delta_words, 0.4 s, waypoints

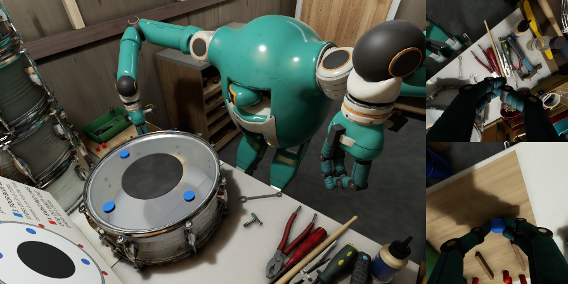R -338 598 777, -1 100 0, 51 1 -86, 20, tips 0 -19 145, 12 19 146, -12 17 146. L 201 350 286, 0 100 -1, 20 -1 -98, 0, tips 0 -1 139, 12 7 141, -12 0 145. Base. Camera 1378, -5 64 77, 100 7 0

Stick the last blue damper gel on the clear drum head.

R left 8 up 140 near 25 tipaway 0 close 15t500505498i500498500m500496499 L right 0t500508503i500487507m500493503 B500500500
